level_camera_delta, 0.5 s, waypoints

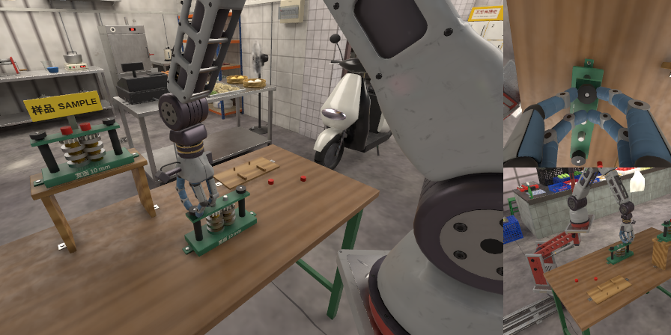R -141 392 507, 1 100 0, -74 0 67, 24, tips 18 -19 146, 18 20 146, -18 7 142, -18 -7 142. Base. Camera 516, -1 49 87, 100 2 0

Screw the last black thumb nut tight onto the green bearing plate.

R504500482500635500484t500513495i500481493m500496498r500504498 B500500500
